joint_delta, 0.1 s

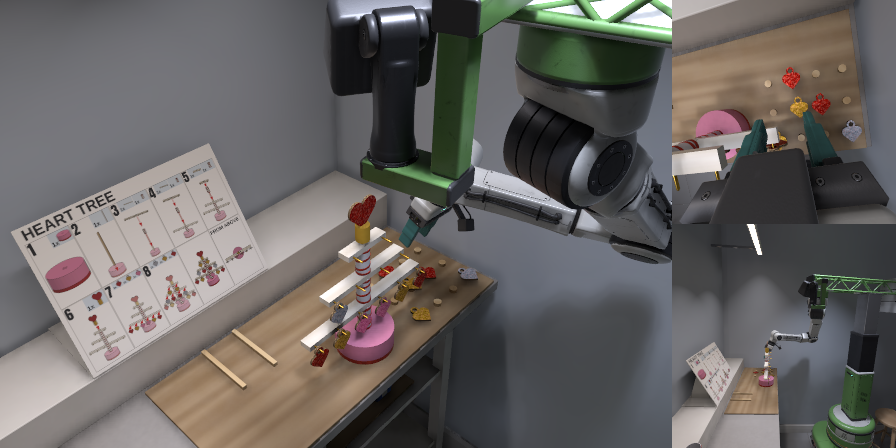R joints -67 -50 70 120 43 -73 21, 681 -288 181, 39 1 -92, -14 -99 -8, 49. Torso joints 602. Base. Camera 169 640 962, 50 -64 -58, -81 -59 -4

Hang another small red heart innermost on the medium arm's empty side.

R359490559360561474495500 B500500500
